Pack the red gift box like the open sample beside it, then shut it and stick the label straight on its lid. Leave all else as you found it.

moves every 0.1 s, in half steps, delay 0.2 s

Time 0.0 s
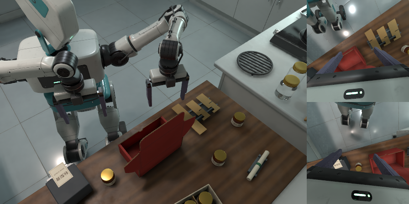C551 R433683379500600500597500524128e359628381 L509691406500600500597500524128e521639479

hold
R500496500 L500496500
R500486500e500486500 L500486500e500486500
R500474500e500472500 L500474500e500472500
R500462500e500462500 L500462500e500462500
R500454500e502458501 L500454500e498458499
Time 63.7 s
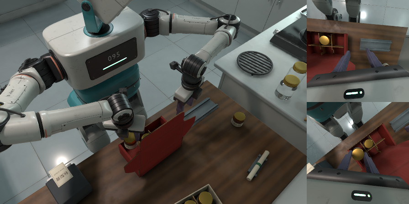C551 R476698367502598520599500489047e409612321 L533696400498600510561493579063e570636459

R503504499500500500500 L604512520499488497500
L604516516496488498500
L603518509496486498500e497502541
L603520504496486496500e498502526
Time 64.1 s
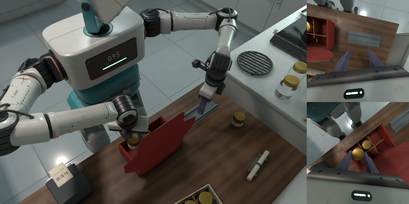C551 R477700367503598521599500488047e411612320 L556699405498600508553494585066e571638473

R498498499 L602522501496488496500e498504517
L603526500493488496500
L600528496492486498500
L589528495492488498500
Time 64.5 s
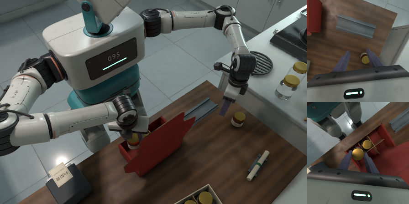C551 R477699367503598520599500488047e411612320 L578704406499600505544496590066e570639477

L570524494493490496500
L538514495
hold
L501500498
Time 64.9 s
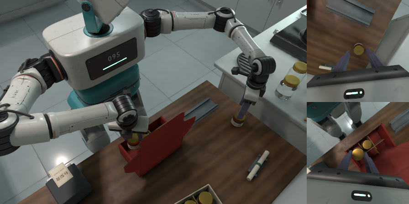C551 R477699367503598520599500488047e411612320 L593709405499600500537500593066e570641476

hold
R500502500 L500502500
R502512501 L499512502
R502524501 L499526502
R502540501 L501542503
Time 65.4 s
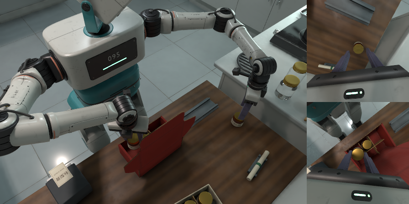C551 R477700367503598520599500488047e411613320 L594709405500600500537500593066e570641476

R499554502 L501548503
R499562502 L501538503
R500560500e517522497 L500522500
R500544500 L500510500
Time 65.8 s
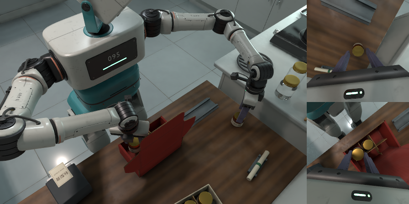C551 R477710367502598521599500488047e414619319 L594718406500600500537500593066e570644477

R500528500
R500512500
hold
hold
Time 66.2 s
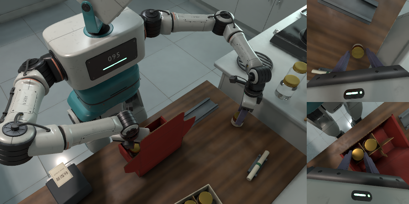C551 R477719367503598521599500489047e416621319 L594720406500600500537500593066e570645477

R498502499500500500510 L500500500500498500472
R500502500500500500506
hold
hold
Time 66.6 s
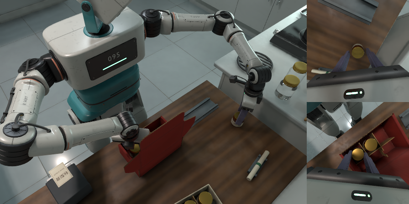C551 R477719367503598521599500489047e416621319 L594720406500600500536500593066e570645477

hold
hold
hold
hold
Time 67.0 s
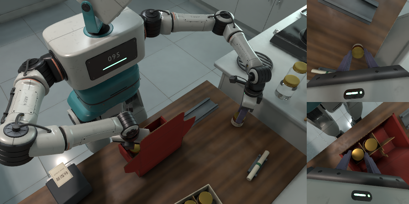C551 R477719367503598521599500489053e416621319 L594720406500600500536500593047e570645477

R500482500 L500482500
R497462501500502500491 L494466499
R487438509501512507500 L468462497
R474416516502522514490 L439466497
R470400507503528517500e470448512 L417468497502498501500
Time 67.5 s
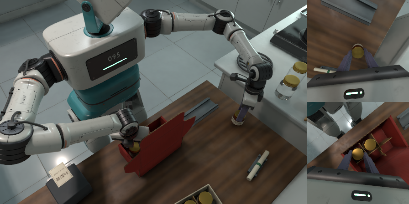C551 R476712368501598521599502485047e414618319 L591715405500600500536500593047e570643478

R468396493504532515490e454446513 L404468495504496502500
R470402471502536510500 L399466492504492502500
R472410448503536504500 L397464491504492502500e504484484
R473426429504536497500 L397462491504492502500
